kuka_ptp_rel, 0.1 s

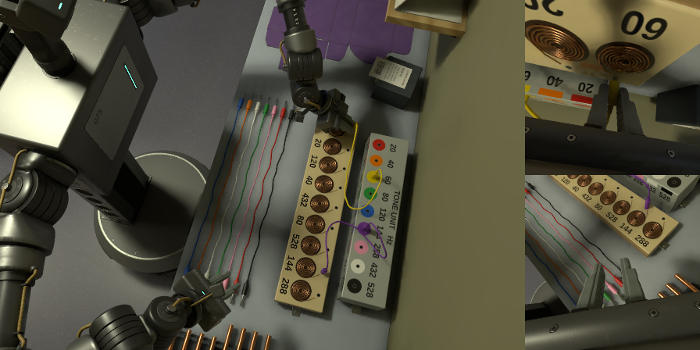R joints 109 74 -97 128 -53 10 95, 477 -301 212, 39 55 -74, 82 -57 0, 22. L joints 100 28 -125 101 -40 -41 -26, 680 223 66, 74 1 -67, -1 100 0, 13. Torso joints 669. Base. Camera 571 -389 1138, -9 35 -93, 97 26 0

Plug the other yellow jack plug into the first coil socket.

R: PTP_REL {A1 0.09, A2 -0.05, A3 0.04, A4 -0.06, A5 -0.08, A6 0.10, A7 0.06}
L: PTP_REL {A1 -1.17, A2 0.37, A3 1.07, A4 -0.41, A5 0.07, A6 -0.48, A7 -1.12}
L: GRIP(0.0)
SET_torso({t1 -0.8})
